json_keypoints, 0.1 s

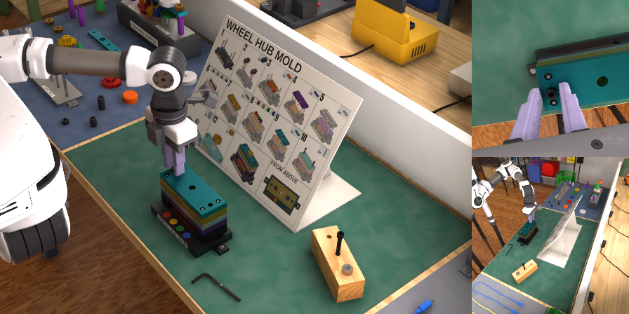R 580 136 994, 0 -1 -100, 4 -100 1, 22. Base. Camera 55 -748 1861, 47 61 -64, 79 -61 0
{"arm": {"points": [580.0, 137.3, 1114.2, 579.2, 157.6, 994.0, 580.8, 115.4, 994.3]}, "base": [0.0, 0.0, 0.000]}

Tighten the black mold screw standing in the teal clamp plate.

{"arm": {"points": [579.8, 137.1, 1114.2, 569.8, 154.9, 994.1, 590.3, 118.1, 994.3]}, "base": [0.0, -0.2, 0.000]}
